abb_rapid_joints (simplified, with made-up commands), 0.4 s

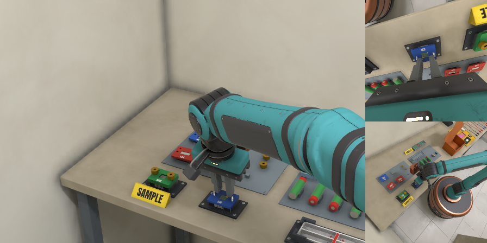R joints -9 -9 119 -11 60 59, 584 43 45, 19 -14 -97, 71 71 4, 18. Camera -350 348 806, 83 -20 -51, -25 -97 -4
MoveAbsJ [-8.8,-8.8,119.4,-11.3,59.8,59.1], v10, fine, tool0;
g_MoveTo 18.2;

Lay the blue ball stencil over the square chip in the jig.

MoveAbsJ [-8.9,-9.1,118.4,-11.3,61.4,58.9], v40, fine, tool0;
g_MoveTo 19.0;
